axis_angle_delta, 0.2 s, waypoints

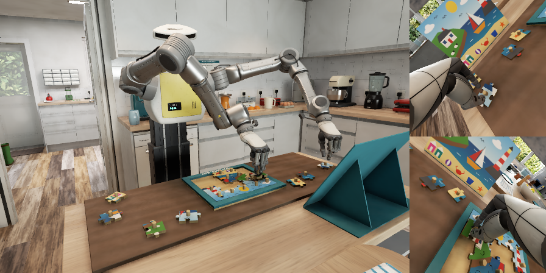R 578 118 60, 3 -2 -100, 100 3 3, 0, tips 16 38 135, 17 61 135, 7 47 73, -10 45 65. L 615 463 65, 0 0 -100, -94 34 0, 9, tips 16 -32 134, 17 -69 136, 7 -47 80, -11 -44 71. Base. Camera 1256 -472 412, -86 45 -24, 47 88 -3

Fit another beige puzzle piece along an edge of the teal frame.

right position: 0.0 -0.1 -0.1; thumb: 0.2 0.6 -0.1; index: 0.1 -0.5 -0.2; middle: 0.0 0.0 0.1; ring: 0.0 -0.1 0.1
left position: 0.2 -0.3 0.0; rotation: 0.47 -0.08 -0.88 0.1; gripper: 1.0; thumb: 0.0 0.0 0.0; index: -0.1 0.1 0.0; middle: 0.0 0.0 -0.1; ring: 0.0 0.0 0.0
base: 0.0 0.0 0.0
